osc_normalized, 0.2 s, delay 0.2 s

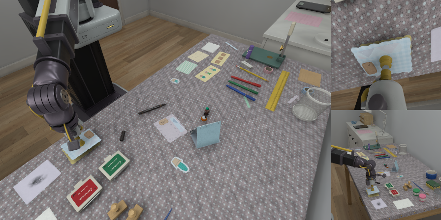R 554 -356 19, 6 -4 -100, -2 -100 4, 0. Camera 933 -381 490, -42 50 -76, 77 64 0

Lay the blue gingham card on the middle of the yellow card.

[0.000, 0.000, -0.011, 0.000, 0.000, 0.000, 1.00]
